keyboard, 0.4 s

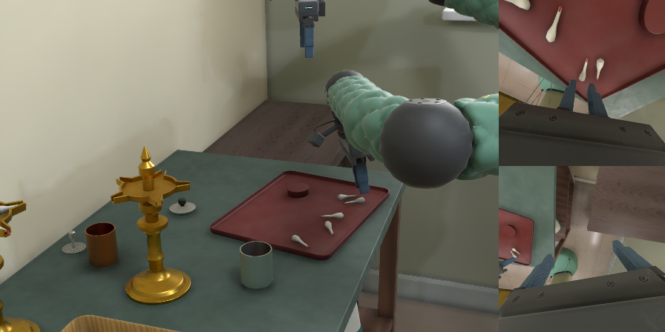R 129 378 1718, 0 100 0, -3 0 100, 110. L 216 591 1341, 17 98 2, -11 -1 99, 22. Camera 1457, -1 37 93, 100 4 0

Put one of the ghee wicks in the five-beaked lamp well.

L> f22 s1
